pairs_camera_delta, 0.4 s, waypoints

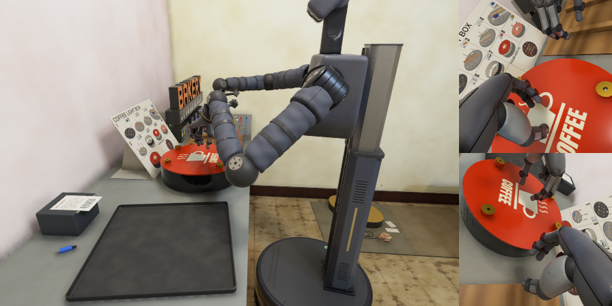R -87 -111 1265, -1 93 37, -50 31 -81, 35, tips 15 22 124, 24 72 125, 6 72 125, -10 40 66, -22 38 59. L -105 -37 1081, -1 92 38, 67 29 -68, 35, tips 15 -22 124, 23 -72 125, 6 -72 125, -10 -40 66, -21 -39 60. Base. Camera 504, 0 -93 -37

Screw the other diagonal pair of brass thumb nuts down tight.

R: position x=-29 y=-19 z=+49 rotation rx=-0.4 ry=-27.4 rz=-10.9 grip=+1 thumb thumb_x=+0 thumb_y=+0 thumb_z=+0 middle middle_x=+0 middle_y=+1 middle_z=+0 ring ring_x=+0 ring_y=+0 ring_z=+0 little little_x=+1 little_y=+0 little_z=-1 | L: position x=+58 y=-10 z=+27 rotation rx=+0.1 ry=-25.8 rz=-10.3 grip=+1 thumb thumb_x=+0 thumb_y=+0 thumb_z=+0 index index_x=+0 index_y=+0 index_z=+0 middle middle_x=+0 middle_y=+0 middle_z=+0 ring ring_x=+0 ring_y=+0 ring_z=+0 little little_x=+0 little_y=+0 little_z=+0 | base forward=+0 left=+0 turn_left=+0.0
